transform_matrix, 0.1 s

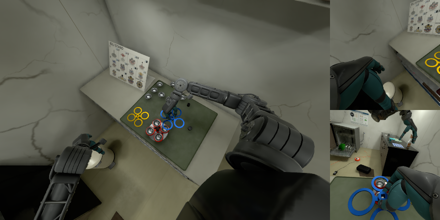R 348 -287 1018, -32 11 -94, 33 94 -1, 13, tips 15 24 124, 16 59 126, 6 45 62, -10 43 56. L 526 102 1107, 0 0 -100, -100 0 0, 96, tips 15 12 123, 21 -106 124, 4 -106 125, -13 -107 122. Base. Camera 201 -48 1673, 29 -35 -89, -76 -65 0
right matrix: -0.887 0.330 -0.323 0.348 0.312 0.944 0.108 -0.287 0.341 -0.005 -0.940 1.018; gripper: 0.013; thumb: 0.015 0.024 0.124; index: 0.016 0.059 0.126; middle: 0.006 0.045 0.062; ring: -0.010 0.043 0.056
left matrix: 0.000 -1.000 0.000 0.526 -1.000 0.000 0.002 0.102 -0.002 0.000 -1.000 1.107; gripper: 0.096; thumb: 0.015 0.012 0.123; index: 0.021 -0.106 0.124; middle: 0.004 -0.106 0.125; ring: -0.013 -0.107 0.122
base: 0.000 0.000 0.000

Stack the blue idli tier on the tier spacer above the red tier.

right matrix: -0.888 0.319 -0.330 0.377 0.300 0.948 0.111 -0.236 0.348 0.000 -0.937 1.030; gripper: 0.000; thumb: 0.017 0.042 0.119; index: 0.019 0.041 0.119; ring: -0.010 0.042 0.056
left matrix: 0.000 -1.000 0.000 0.527 -1.000 0.000 0.000 0.102 0.000 0.000 -1.000 1.107
